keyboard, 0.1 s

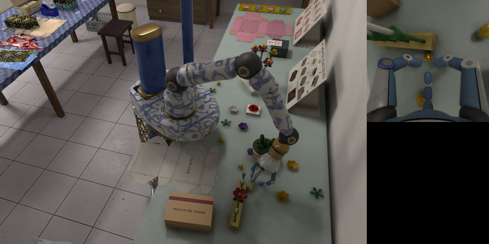R 255 1042 670, -47 84 -28, 61 53 59, 27, tips 0 -22 133, 19 11 133, -19 11 132. Base. Camera 1085, -3 70 71, 100 5 0

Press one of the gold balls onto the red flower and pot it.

> a4 f7 s3
